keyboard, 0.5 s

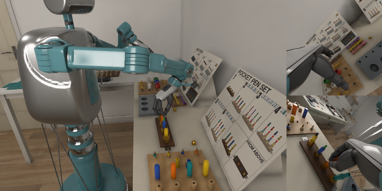R 64 418 740, -7 100 -4, -91 -8 -42, 2, tips 15 38 123, 23 49 123, 7 62 127. L -14 267 1147, 0 100 0, -100 0 -3, 96, tips 15 12 123, 21 -106 124, 4 -106 125. Base. Camera 492, -3 40 92, 100 7 0

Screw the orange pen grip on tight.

R> r1 e6 x2 thumb 0 -5 2 index 0 1 1 middle 0 4 2
